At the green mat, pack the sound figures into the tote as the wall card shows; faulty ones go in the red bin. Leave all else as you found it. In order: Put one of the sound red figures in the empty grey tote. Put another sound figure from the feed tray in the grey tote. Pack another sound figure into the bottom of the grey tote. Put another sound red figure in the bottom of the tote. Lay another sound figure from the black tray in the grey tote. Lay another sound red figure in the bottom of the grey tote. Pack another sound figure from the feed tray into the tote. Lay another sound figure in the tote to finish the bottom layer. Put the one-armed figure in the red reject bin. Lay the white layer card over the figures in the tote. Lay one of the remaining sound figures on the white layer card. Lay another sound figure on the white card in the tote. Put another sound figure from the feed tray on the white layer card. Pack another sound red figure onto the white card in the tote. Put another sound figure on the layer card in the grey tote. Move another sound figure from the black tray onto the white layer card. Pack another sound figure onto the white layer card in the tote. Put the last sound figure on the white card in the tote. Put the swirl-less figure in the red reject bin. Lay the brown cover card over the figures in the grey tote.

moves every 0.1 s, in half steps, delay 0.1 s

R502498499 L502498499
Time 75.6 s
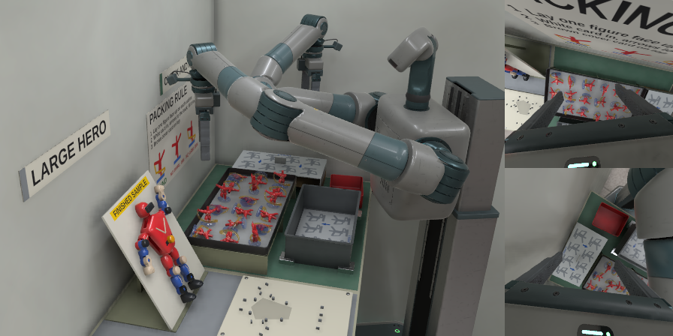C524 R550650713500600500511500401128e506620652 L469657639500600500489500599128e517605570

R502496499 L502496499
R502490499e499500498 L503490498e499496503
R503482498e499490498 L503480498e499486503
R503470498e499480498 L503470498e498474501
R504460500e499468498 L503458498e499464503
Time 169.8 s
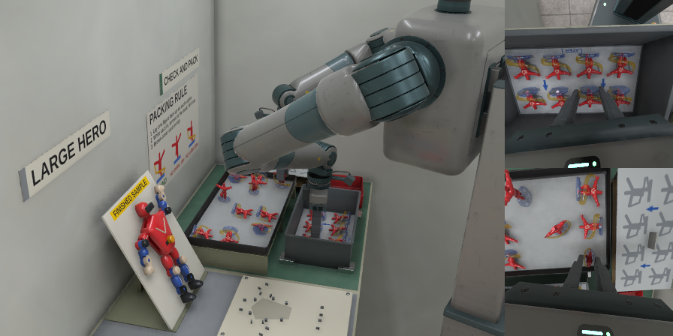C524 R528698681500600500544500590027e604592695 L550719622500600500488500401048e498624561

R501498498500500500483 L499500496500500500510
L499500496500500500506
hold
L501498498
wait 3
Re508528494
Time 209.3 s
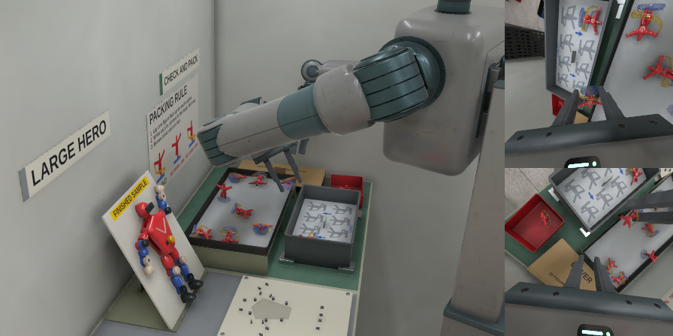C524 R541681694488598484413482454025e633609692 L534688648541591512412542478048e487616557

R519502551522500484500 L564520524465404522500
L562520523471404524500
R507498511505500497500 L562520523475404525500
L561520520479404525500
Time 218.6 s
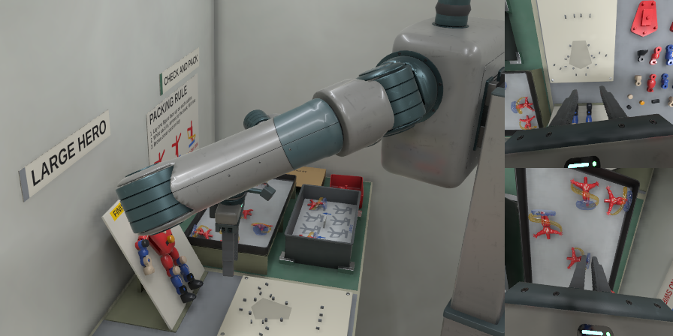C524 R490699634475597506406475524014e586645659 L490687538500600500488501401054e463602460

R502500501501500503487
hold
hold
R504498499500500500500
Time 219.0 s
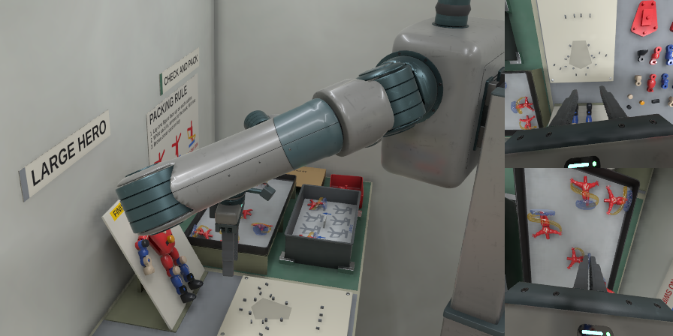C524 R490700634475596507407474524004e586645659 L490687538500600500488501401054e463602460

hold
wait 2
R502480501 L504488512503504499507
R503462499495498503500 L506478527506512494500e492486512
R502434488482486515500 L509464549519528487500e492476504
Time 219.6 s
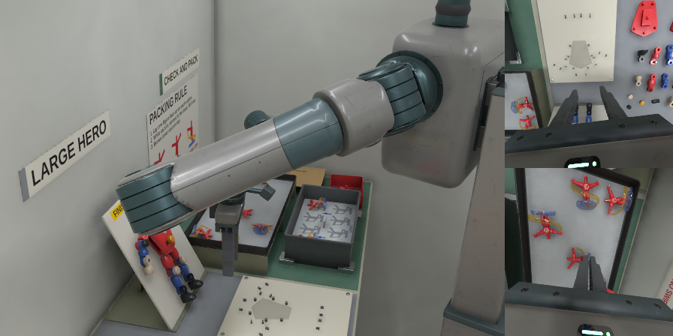C524 R491699634475597507406474524004e586645659 L490687538500600501487501401058e463602460

R503416478467474529500 L511456567530546479500
R509404467452464543500 L516448579544560475500
R515400456445458551500 L518442584553568474500
R520400448443456557500 L519438587561570476500
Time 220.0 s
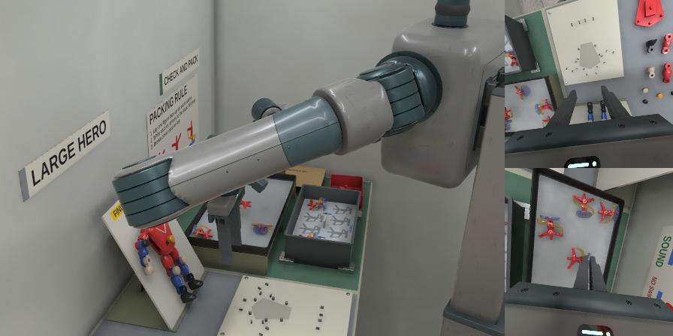C524 R490689631465593492408467519004e593644665 L491682547511599512469514406061e462598459

R524400443442456561500 L517436588566570480500
R529400440442458565500e618524506 L515434587571568484500
R533402439442460567500e609534488 L513434587573566489500
R537402441442464571500e597544467 L514432585578562493500
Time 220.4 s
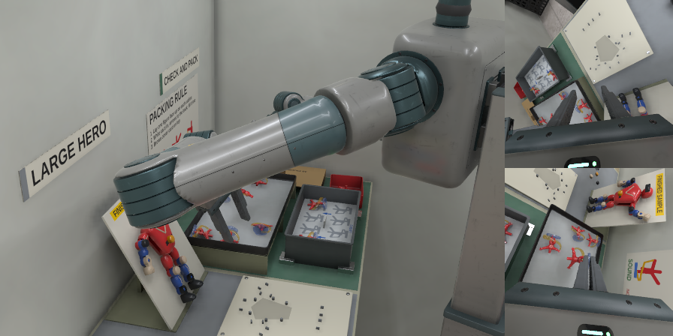C524 R494674623446572456417445511004e611645670 L494673560531589534443546432061e464596454

R541406440444466572500e581556447 L512432584582560496500
R543408441446470573500e563568424 L512430584584554501500
R544412443447474571500 L512430582587550504500
R545420448450478566500 L511430580589544507500
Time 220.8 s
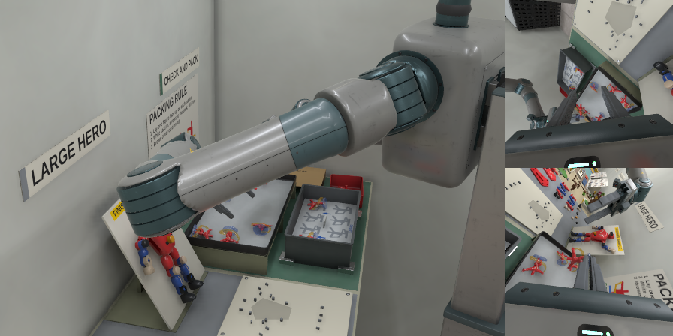C524 R500660613438534429439423516004e625652664 L496663573549569554430567477061e465600453

R543432453457484557500 L511432575588538508500
R538448462470490540500 L508436570580530508500
R532462468481494525500 L508442564567522508500
R522476480 L508452551549514506500
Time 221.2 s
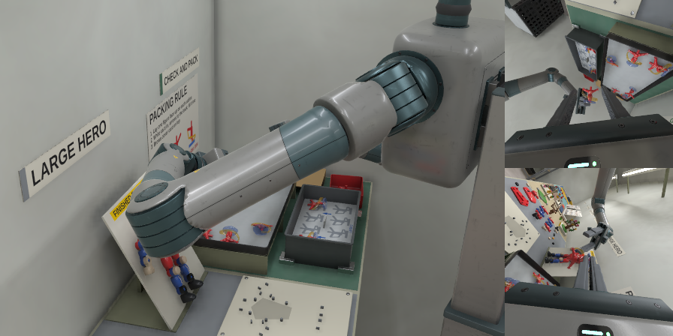C524 R506650606441498419462413530004e629663650 L497653585560543567427565523061e468611456

R512486489496498507500 L507464540530508504500
L504476525
L504488514
hold
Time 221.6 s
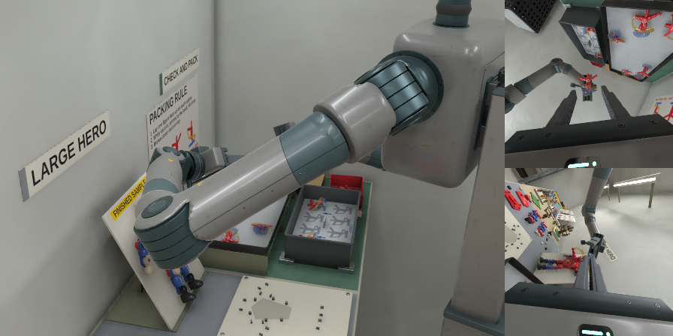C524 R508647603442491419467412533004e630665647 L498647592564530571428556541061e469617460

hold
hold
L512502508502498501500
L521506520
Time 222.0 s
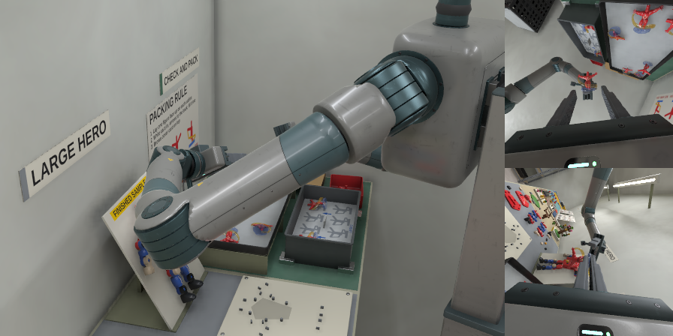C524 R508647603443491419467412533004e630665647 L498646592564530571428556541061e469618461

L533512534504498499500
L542516544504498499500
L545518549504498499500
L544516546
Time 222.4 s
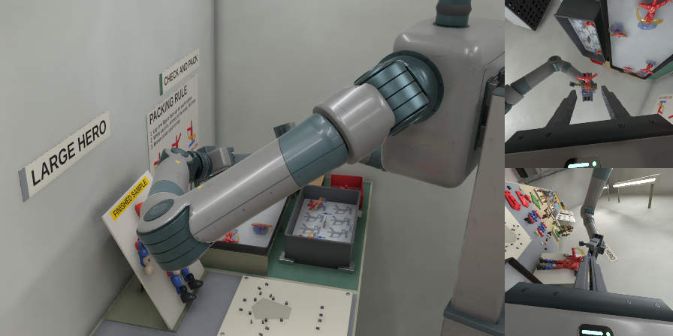C524 R508647603443491419467412533004e630665647 L502648597563528572428555542061e470620464

L534512537502498501500
L527508526
hold
hold
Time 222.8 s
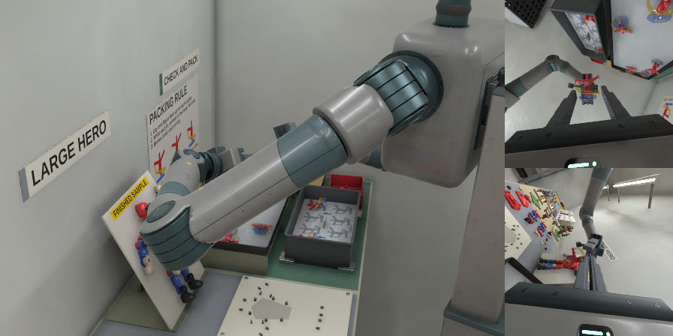C524 R508647603443491419467412533004e630665647 L507650603563527573427555542061e470624469

hold
hold
L502500501500500500484
hold
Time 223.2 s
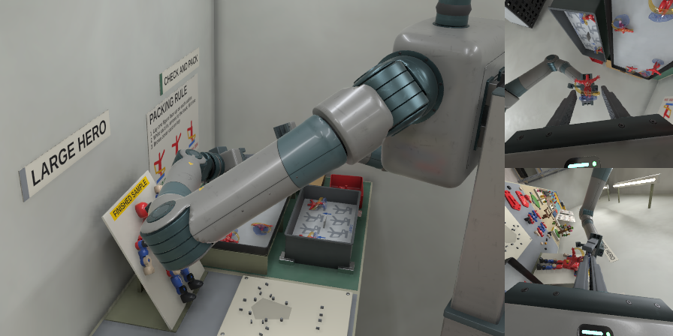C524 R508647603443491419467412533004e630665647 L508650603562527573427555541060e470624469

hold
hold
L503498499
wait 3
R503498499500500500512
hold
hold
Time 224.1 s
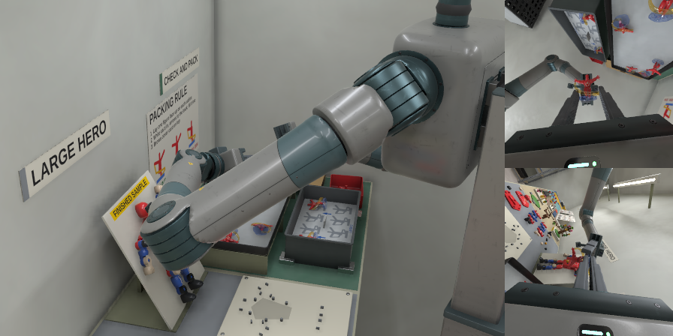C524 R508647603443491419467412533006e630665647 L508651604562527573427555541048e470624469

hold
R504498501
R513500513
R522502529499500496500 L504500499
R534512543498498474500 L517508499501500504500
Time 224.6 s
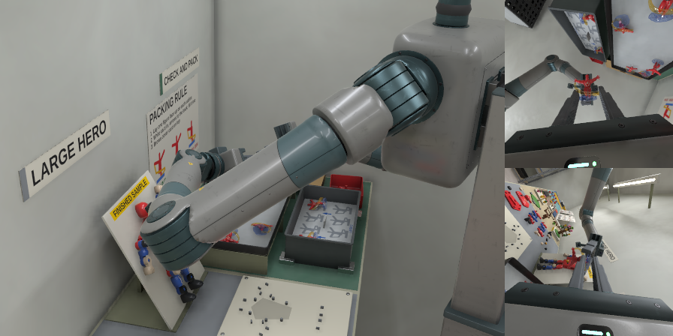C524 R509647604443491419466412533016e631665647 L508651603562527573427555541048e470624470

R540520551498496449500 L534520501500502513500
R538530549496496423500 L557540500499510534500e482478521
R534538543498500406513 L576556500498518556500
R525544532497504402500 L585566499499526573500
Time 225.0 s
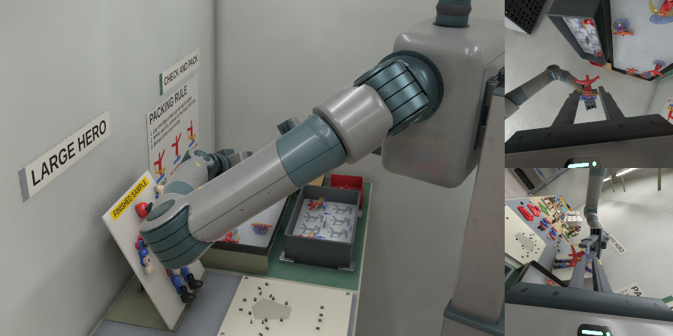C524 R514650611443505418444424534016e636658656 L513654604561533572424548543048e470624470

R520548523499510403500 L583568496498532582500e451434583
R512552515499516403500 L582568494497538583500e457446602
R510556508502522401500 L582568494494546587500
R505560504504530400500 L584570495492552586500
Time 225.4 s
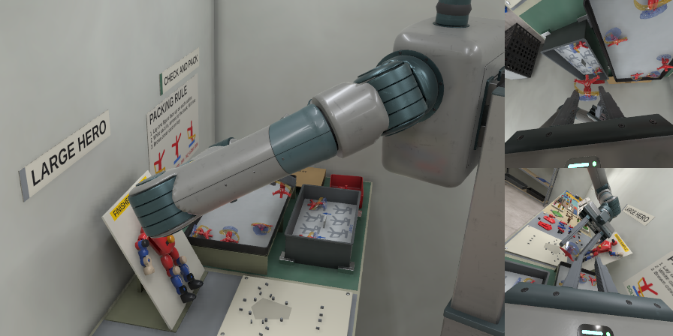C524 R516658615449532420416461538029e636645671 L526665603554557562419516556048e463616480

R503558499506536401500 L584572495488556585500
R499558497508542401500 L582570496485560582500
R497556495511548405500 L582570494482564578500
R496554492514554408500 L581568491479568575500
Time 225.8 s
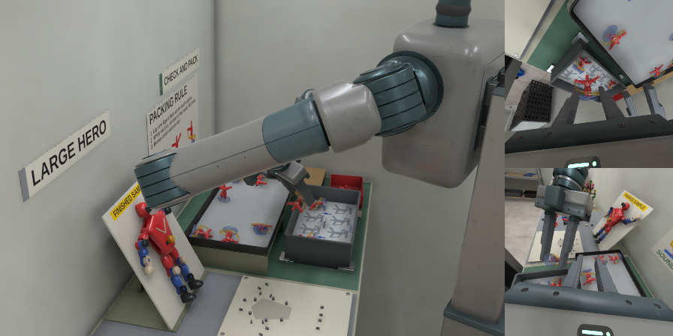C524 R517667615460558429415505553029e628637679 L539676603539581543438488578048e461614503

R497552491517558411500 L582566489474572569500e558468730
R495550490520564414500 L582564489470576564500
R495548490526568418500 L580560489466576558500
R493546489528572423500 L577556490467568548500
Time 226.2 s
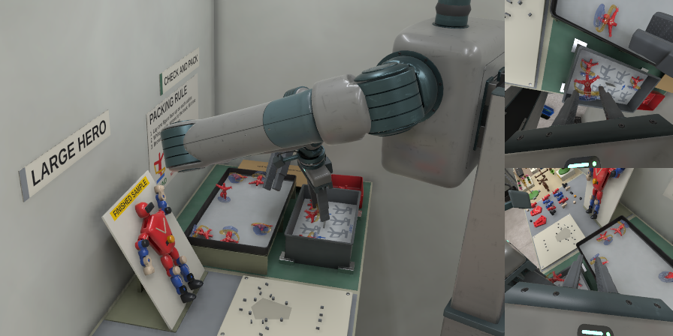C524 R516675613474579445444534576029e614633681 L551687602519596520477484596048e468611536

R493542489532574431500 L571550490470558538500
R491538489531570439500e391508455 L560540491478540526500
R492534487532562449500 L546530494487526515500
R490530486525548464500 L531518496
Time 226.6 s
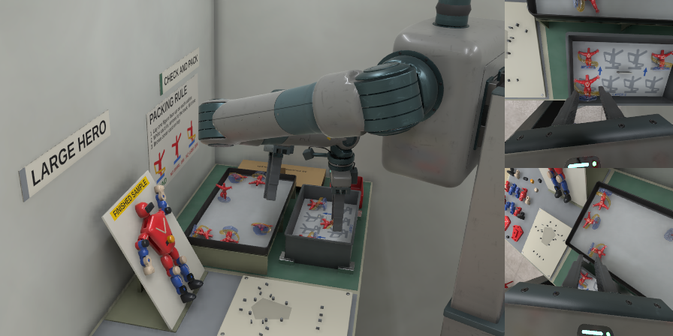C524 R515682612489593465489534594029e597633676 L562695601502600502509498600048e485608563

R490524486518534477500
R494518487511520487500
L505500497
hold
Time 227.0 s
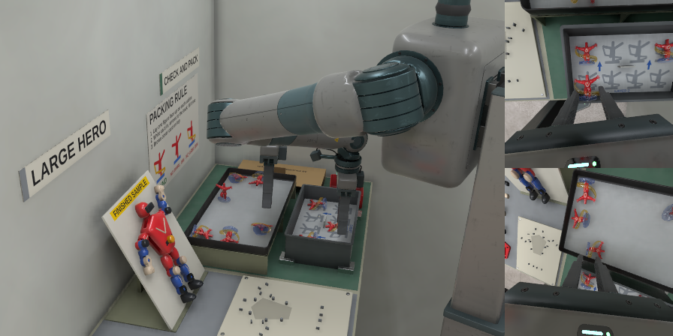C524 R513686610497597476511525596029e587635670 L565697601500600500513500599048e489609568

hold
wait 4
R499498496 L499498496
R497498495 L497498495
hold
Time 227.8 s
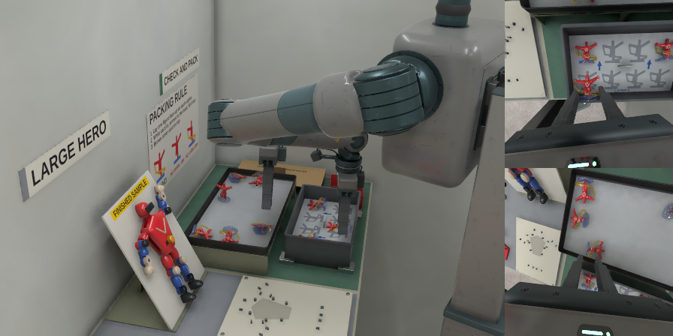C524 R513687610497597476511524596029e587635670 L565697601501600500512500599048e490609568

hold
hold
hold
R500512494 L501512498
R501526490 L501524498499500502500
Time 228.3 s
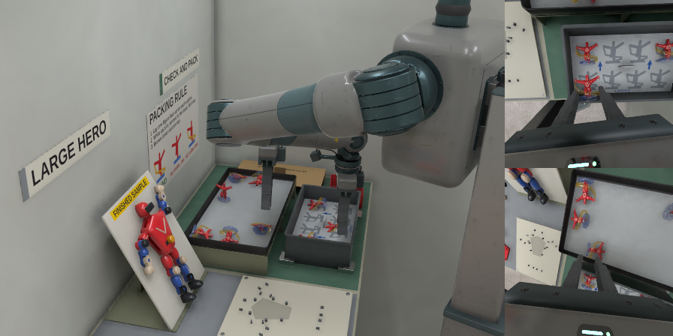C524 R513687610497597476511524596029e586635669 L564697600501600500512500599048e489609567

R501546485 L501544496
R499556483 L501554496
R499556485 L501556498
R499550485 L501550498
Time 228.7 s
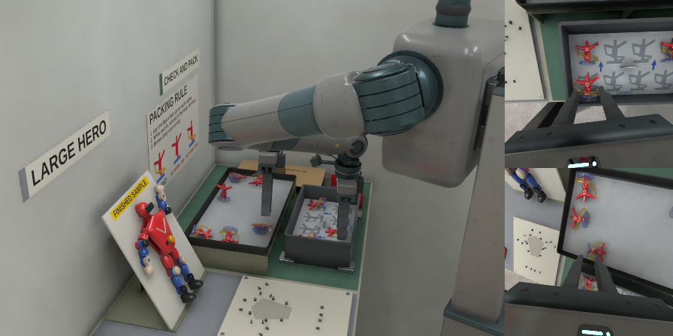C524 R513692609497597476511524596029e587637668 L564702600500600500512500599048e491612567

R500538487 L501538498
R499526491 L501526496
R500514494
L501506498
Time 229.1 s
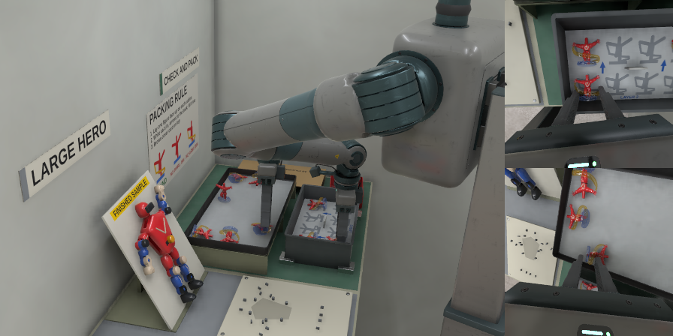C524 R513699607497597476511524596029e587640666 L565709600500600500513500599048e492617566

hold
hold
hold
R501498498500500500485 L501498498500500500510
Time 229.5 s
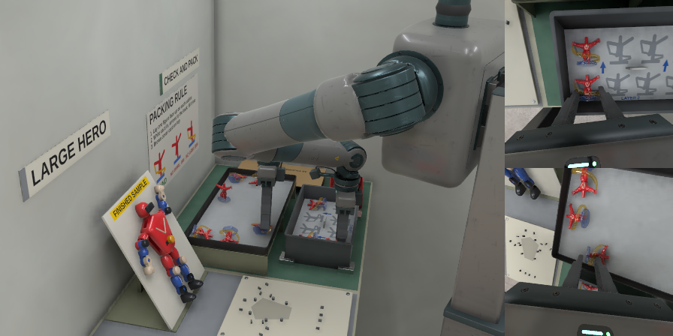C524 R513700607497597476511524596029e588641665 L565710600500600500512500599048e492617566

L501498498500500500506
hold
hold
hold
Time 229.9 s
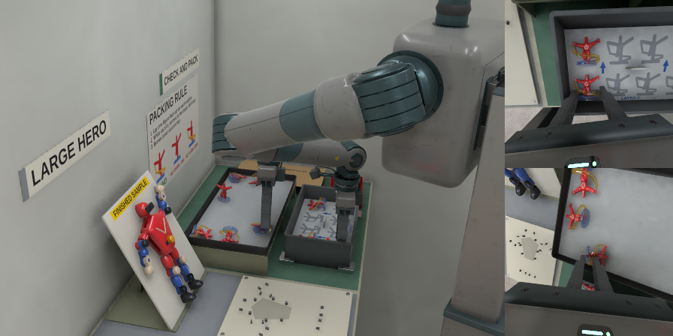C524 R513700607497597476511524596019e588641665 L565710600500600500512500599054e492617566

hold
R501484496 L501482498
R504466499502498501500 L501460496
R521442511504486501500 L501422498
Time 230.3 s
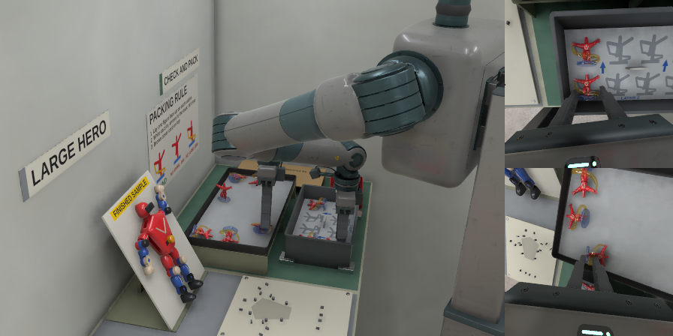C524 R513699607497597476511524596019e588641665 L565709600500600500513500599054e492617566

R545428530504472499500 L496392492
R578430556506448500500 L475394475
R607442576508428501500 L447416451
R627462591508414501500 L414446424500500500500
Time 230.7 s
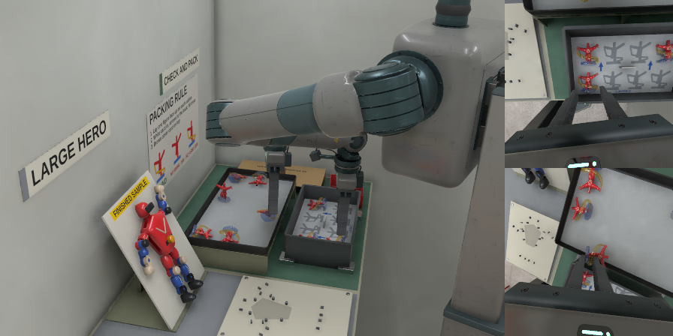C524 R519690612500598478496522598019e589636671 L563695599500600500512500599054e489609567

R636478597507408498500 L391466404
R641492600505406497500 L376478391e392452371
R643502601504406495500 L371484387
R643510601502406494500 L369488386
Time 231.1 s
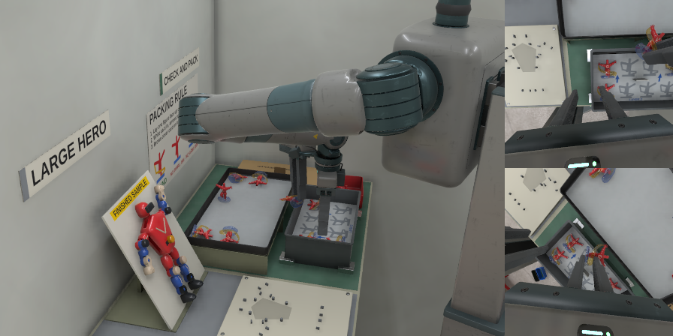C524 R539686627508598484451518586019e602626683 L547689586500600500513500599054e475602554

R643514601498406493500 L371488387
R639518600496406492500 L371490387e421446326
R633520595494410492500 L369492386e435444318
R619520584496426492500 L370494385e448438316
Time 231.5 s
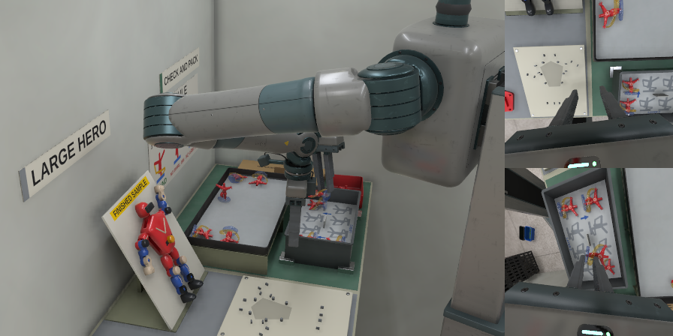C524 R561689642517598490417520552019e620617690 L527688569500600500513500599054e460595529

R600516572496444492500 L370494385e463438310
R575512553497464495500 L371494387e477438311
R552508534 L376494391
R530506518 L392496402e506468327
